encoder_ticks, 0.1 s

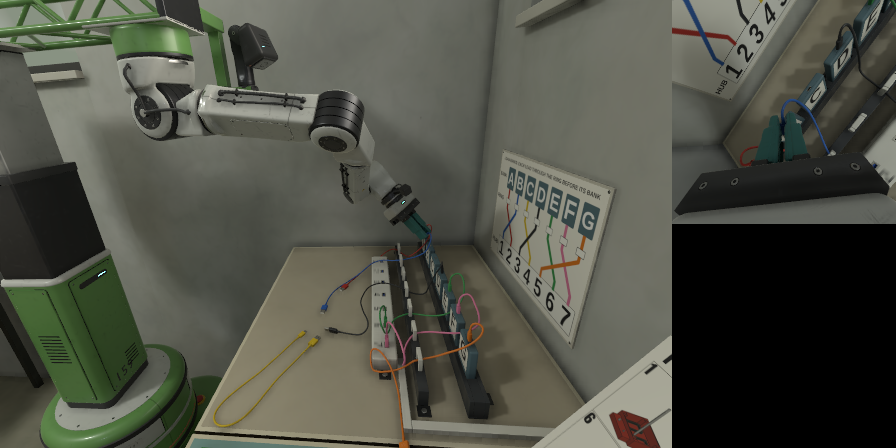R joints 12 87 -129 100 38 -78 -20, 914 176 147, 64 -26 -72, -64 -70 -32, 10. Torso joints 504. Base. Camera 752 -680 514, -10 93 -36, 99 9 -6
2189,3040,581,3187,2484,1162,1821,10,504,0,0,2048

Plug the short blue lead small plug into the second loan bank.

2224,2998,554,3188,2286,1174,1704,0,504,0,0,2048
